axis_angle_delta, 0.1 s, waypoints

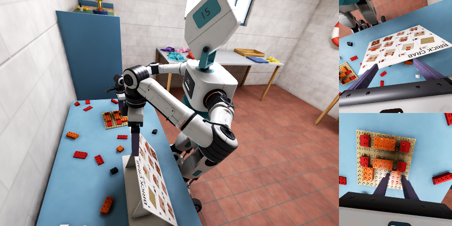R 545 -237 787, 0 0 -100, 30 -95 0, 42. L 420 339 1070, 0 0 -100, 0 100 0, 128. Base. Camera 407 799 1533, -18 -80 -58, -98 14 12

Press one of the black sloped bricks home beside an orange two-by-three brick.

right position: 0.0 0.0 2.0; rotation: 0.19 -0.01 0.98 0.4; gripper: 6.0
left position: 0.0 0.0 0.0; rotation: 0.26 0.96 -0.09 0.1
base: 0.0 0.0 0.0
